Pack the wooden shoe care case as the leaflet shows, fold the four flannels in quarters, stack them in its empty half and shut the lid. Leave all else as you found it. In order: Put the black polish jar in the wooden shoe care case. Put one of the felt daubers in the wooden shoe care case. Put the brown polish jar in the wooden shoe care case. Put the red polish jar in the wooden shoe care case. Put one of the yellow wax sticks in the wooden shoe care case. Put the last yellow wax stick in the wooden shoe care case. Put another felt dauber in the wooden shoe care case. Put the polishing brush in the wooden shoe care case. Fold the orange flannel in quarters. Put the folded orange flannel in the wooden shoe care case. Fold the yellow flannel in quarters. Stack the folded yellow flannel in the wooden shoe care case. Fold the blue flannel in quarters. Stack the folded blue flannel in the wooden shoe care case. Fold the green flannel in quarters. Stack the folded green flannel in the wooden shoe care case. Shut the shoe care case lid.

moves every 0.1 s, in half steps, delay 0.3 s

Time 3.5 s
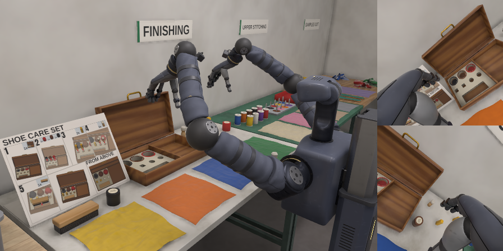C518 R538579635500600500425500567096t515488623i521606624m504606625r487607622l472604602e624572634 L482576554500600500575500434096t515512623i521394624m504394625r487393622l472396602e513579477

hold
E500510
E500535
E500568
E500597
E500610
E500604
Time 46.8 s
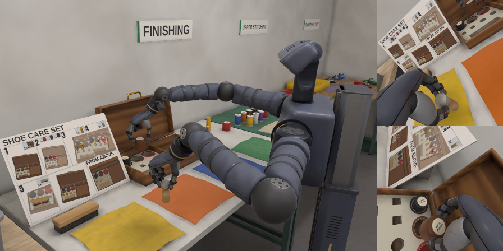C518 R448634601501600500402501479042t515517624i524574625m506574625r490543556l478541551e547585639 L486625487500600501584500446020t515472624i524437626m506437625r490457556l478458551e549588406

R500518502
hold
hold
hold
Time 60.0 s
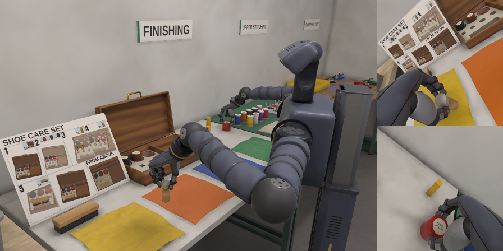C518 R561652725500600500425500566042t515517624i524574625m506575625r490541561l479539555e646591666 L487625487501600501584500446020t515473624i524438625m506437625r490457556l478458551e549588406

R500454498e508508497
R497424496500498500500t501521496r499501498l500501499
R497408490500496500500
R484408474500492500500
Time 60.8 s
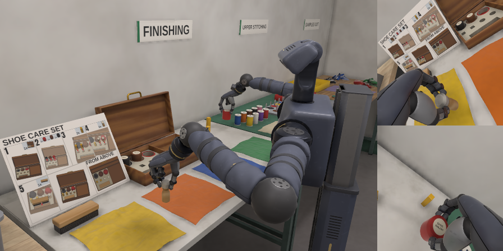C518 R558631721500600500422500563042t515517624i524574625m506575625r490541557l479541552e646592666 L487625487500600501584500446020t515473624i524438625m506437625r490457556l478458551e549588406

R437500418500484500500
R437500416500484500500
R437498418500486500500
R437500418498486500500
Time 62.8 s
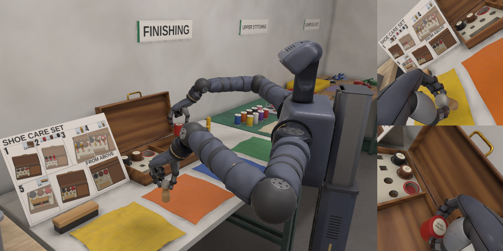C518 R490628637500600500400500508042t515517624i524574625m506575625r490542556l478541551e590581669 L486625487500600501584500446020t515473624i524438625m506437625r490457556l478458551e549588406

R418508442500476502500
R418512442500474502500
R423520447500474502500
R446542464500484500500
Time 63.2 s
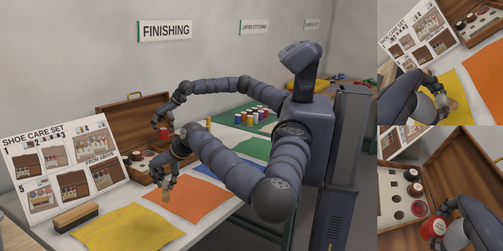C518 R472629624500600500401500489042t515517624i524574625m506575625r490542556l478541551e572580661 L486625487500600501584500446020t515473624i524438625m506437625r490457556l478458551e549588406

R471558482
R489556496
R498540502500500502500
R500520502
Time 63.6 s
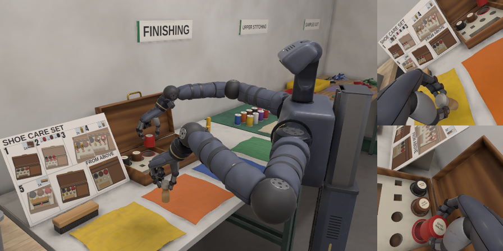C518 R458636614501600500403501475042t515517624i524574625m506575625r490542556l478541551e557585650 L486625487501600501584500446020t515473624i524438625m506437625r490457556l478458551e549588406

R500506500
hold
hold
R502498500
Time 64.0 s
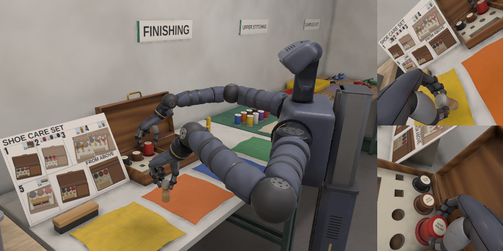C518 R457644614500600500403500475042t515517624i524574625m506575625r490542556l478541551e555589649 L486625487501600501584500446020t515473624i524438625m506437625r490457556l478458551e549588406

R502500500
R502502498
R502504498
R500506500
R500506500
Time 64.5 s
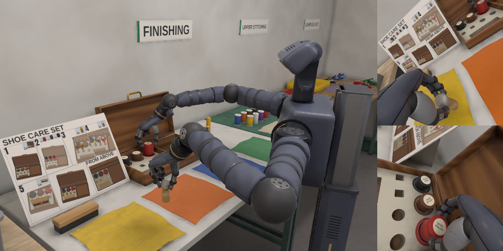C518 R457644614500600500403500475042t515517624i524574625m506575625r490542556l478541551e555589649 L486625487501600501584500446020t515473624i524438625m506437625r490457556l478458551e549588406

R500506500
R500506500
R500506500
R502506500
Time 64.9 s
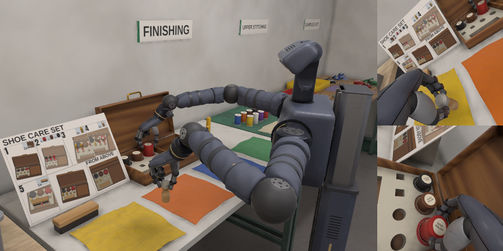C518 R457645614500600500403500475042t515517624i524574625m506575625r490542556l478541551e555590649 L486625487501600501584500446020t515473624i524438625m506437625r490457556l478458551e549588406

R502506500
R500506500
R500506500
R500506500
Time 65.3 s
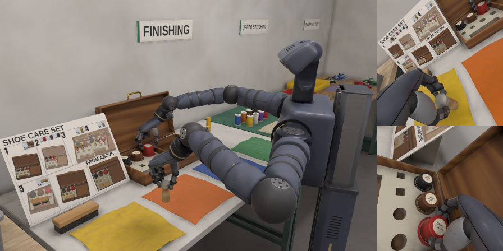C518 R457647614500600500403500475042t515517624i524574625m506575625r490542556l478541551e555591649 L486625487501600501584500446020t515473624i524438625m506437625r490457556l478458551e549588406

R500506500
Ri498489498m501490498r500501499
hold
hold
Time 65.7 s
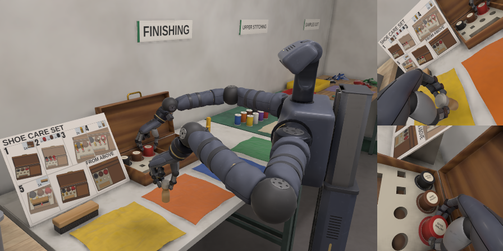C518 R457648614500600500403500475042t515517624i524574625m506575625r490542556l478541551e555591648 L486625487501600501584500446020t515473624i524438625m506437625r490457556l478458551e549588406

R502500500t500511499i500494499m500495499 Lm500505497
Rt500501500i501500500m499500500r500499500
Rt500499500i500502500m499502500
Rt500498500i500503500m500503500
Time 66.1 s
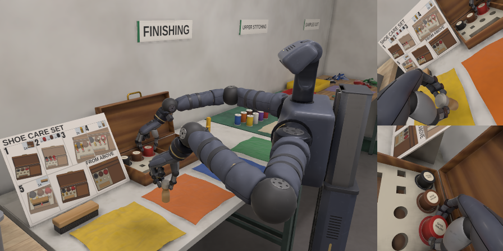C518 R457649614500600500403500475042t515517624i523574625m507575625r490543556l478541551e555592648 L486625487501600501584500446020t515473624i524438625m506437625r490457556l478458551e549588406

Rt500498500i499503500
Ri500502500
hold
Ri500501500m500501500r500499502l500500503
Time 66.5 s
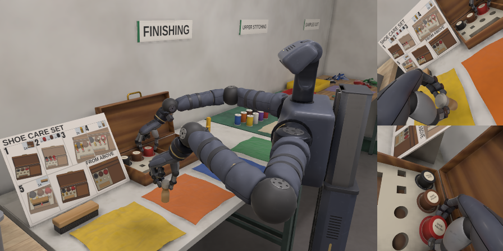C518 R457649614500600500403500475047t515515625i524576625m506577626r490542556l478541551e555592648 L486625487501600501584500446020t515473624i524438625m506438624r490457556l478458551e549588406

Rt500501500i500501500r500499506l500499503
Ri500501500r500499505l501498506
hold
Rr500501504l500500503
Rl500500502
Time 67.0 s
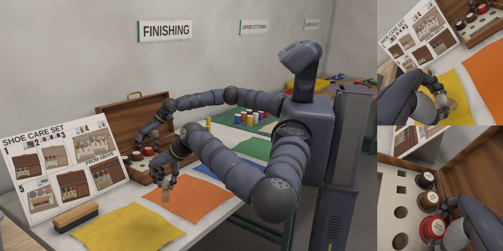C518 R457649614500600500403500475050t515514625i523578625m506579626r490541558l478541553e555592648 L486625487501600501584500446020t515473624i524438625m506438624r490457556l478458551e549588406

R500488500r500500502
R500466500r500499501
R507440503500502500500r500499501l500500501 Lm501504499
R516420510500504500500
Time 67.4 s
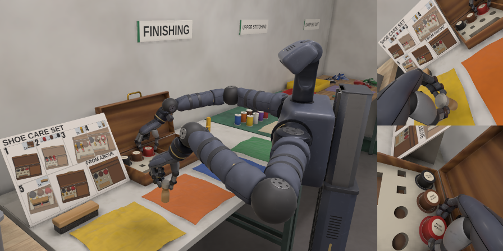C518 R457649614500600500403500475049t515514625i523579625m506579626r490541564l478540558e555592648 L486625487501600501584500446020t515473624i524438625m506438624r490457556l478458551e549588406

R534424527500510500500r500500501
R557450546500520500500
R574476562500530500500e571472552
R581486567500532500500
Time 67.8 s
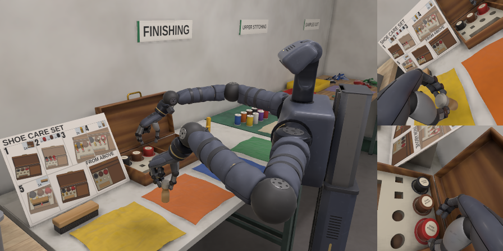C518 R459638615500600500403500476049t515514625i523579625m506579626r490540565l478540559e557586650 L486625487501600501584500446020t515473624i524438625m507437625r490457556l478458551e549588406

R581488567500530498500
R581490565500530498500
R581492567500530498500
R579490569500530500500
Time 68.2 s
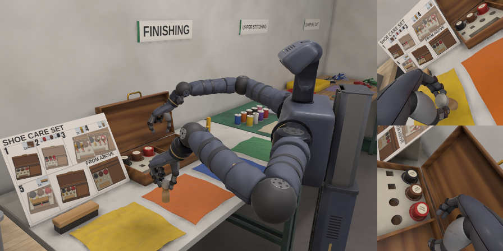C518 R473630626499600500400499495049t515514625i523579625m506579626r490540566l478540559e571581661 L487625487501600501584500446020t515473624i524438625m507437625r490457556l478458551e549588406

R575492572500528500500
R572496574500526498500
R570498576500524498500
R567500579500524498500
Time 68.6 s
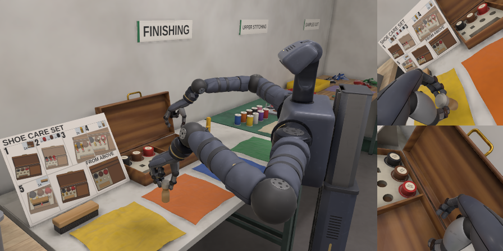C518 R490628641499600500401499517049t515514625i523579625m506579626r490540566l478540559e589581669 L486625487501600501584500446020t515473624i524438625m507437625r490457556l478458551e549588406

R565502581500522500500
R565504583500522500500
R565504583500524498500
R563502584500524498500
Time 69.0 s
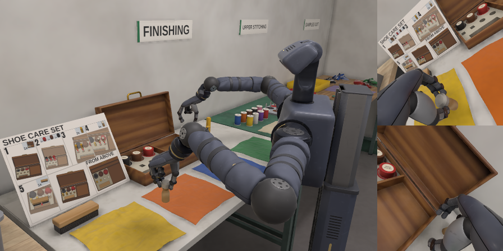C518 R505627657500600500406500535049t515514625i523579625m506579626r490540566l478540559e606583672 L486625487501600501584500446020t515473624i524438625m507437625r490457556l478458551e549588406

R563504582502524500500
R563512582502526500500
R553528569500520500500
R536548549500510500500
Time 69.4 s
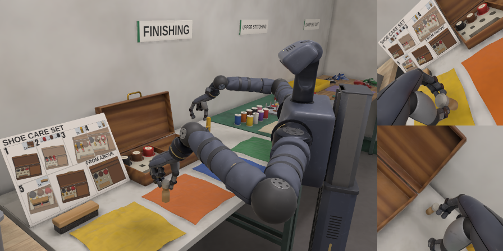C518 R519628675500600499414500551049t515514625i523579625m506579626r490540566l478540559e620586672 L487625487501600501584500446020t515473624i524438625m507437625r490457556l478458551e549588406

R521554529
R510548515
R503530504
R500514500
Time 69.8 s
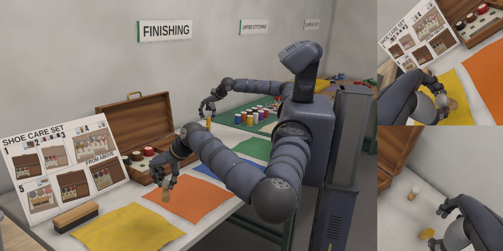C518 R530634689499600500422500562049t515514625i523579625m506579626r490540566l478540559e630589671 L487625487500600501584500446020t515473624i524438625m507437625r490457556l478458551e549588406

hold
hold
hold
R500512500t500505500i500495500m500494500
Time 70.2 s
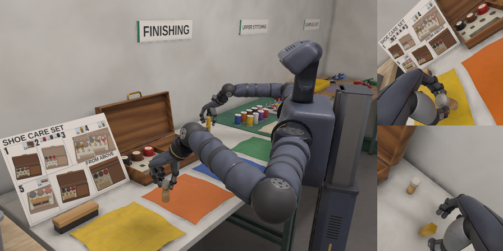C518 R531641691500600500422500562049t515514625i523579625m506579626r490540566l478540559e632589671 L487625487501600501584500446020t515473624i524438625m507437625r490457556l478458551e549588406

R500526500
R500532500500500498500t500505500i500495500m500494500
R498530500t500501500i500499500m500499500
R498520500t500506499i500497500m500497499
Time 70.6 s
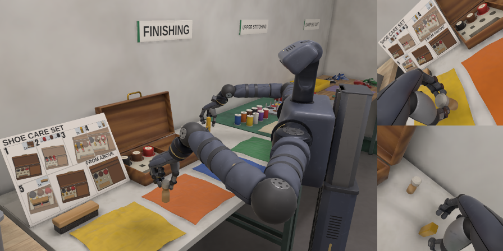C518 R531643691500600500422500562044t515517625i523576625m506576626r490540566l478540559e631589671 L487625487501600501584500446020t515473624i524438625m507437625r490457556l478458551e549588406

R500506500t500503500i500498500m500499500
Rt500506499i500497500m500496499 Lt503487497m499505498
Rt500499500i501500500m500501500
Rt500499500m500501500
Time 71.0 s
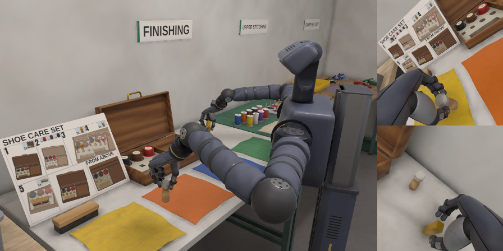C518 R531648691501600500422501562035t515522624i523572625m506572625r490540566l478540559e630590671 L486625487501600501584500446020t515473624i524438625m507437625r490457556l478458551e549588406

Ri500501500
Rt500504500i500495500m500496500
hold
Rt500504500i500495500m500495500
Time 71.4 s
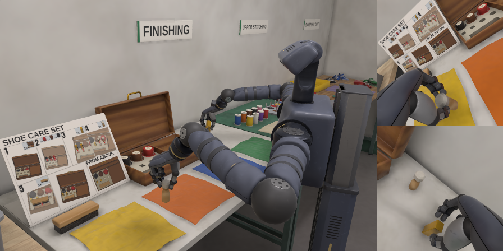C518 R531648691501600500422501562034t515523624i524571625m506571625r490540566l478540559e630590671 L487625487501600501584500446020t516473624i524438625m506438624r490457556l478458551e549588406

Rt500504500i500495500m500495500
Ri500495500m500495500
Rt500503500i500495500m500495500
Rt500504500i500495500m500495500
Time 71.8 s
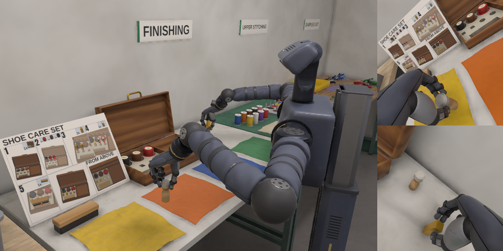C518 R531648691501600500422501562025t515527624i524566625m506567625r490540566l478540559e630590671 L487625487501600501584500446020t516473624i524438625m506438624r490457556l478458551e549588406

Rt500499500i500494500m500495500 Lt501487497i499507498m500504499
Rt500503499i499498499m500499499
Rt501510497i499497498m500498498r500500498l501500499
Rt502517496i499496498m500497498r500500497l501500497
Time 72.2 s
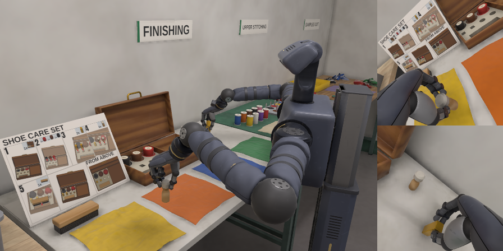C518 R531648691500600500422500562017t515529625i524561626m506561626r490540566l478540559e630590671 L487625487501600501584500446020t516473624i524438625m506438624r490457556l478458551e549588406

Ri499494498m500495498
Ri498493498m499493498r500500497
Rt501512496i498492497m499493497r500500497l500500498
Rl500500498
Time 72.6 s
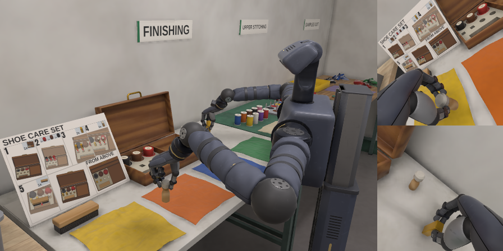C518 R531648691501600500422501562015t515531624i524561625m507562625r490540564l479540557e630590671 L487625487501600501584500446020t516473624i524437625m506437625r490457556l478458551e549588406

Rt501513496r500500497l500500498
Ri499493498m500494498l500501498
R500488498r500501497l500501498
R499468496
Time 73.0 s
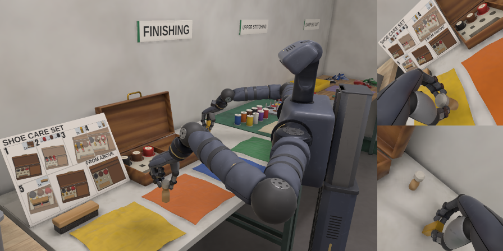C518 R531648691501600500422501562015t515530624i523560625m506561625r491540560l479540555e630590671 L486625487501600501584500446020t516473624i524437625m506437625r490457556l478458551e549588406

R497442494l500501498
R495416491500502502500r499501499
R486412474
R469428452e466482505
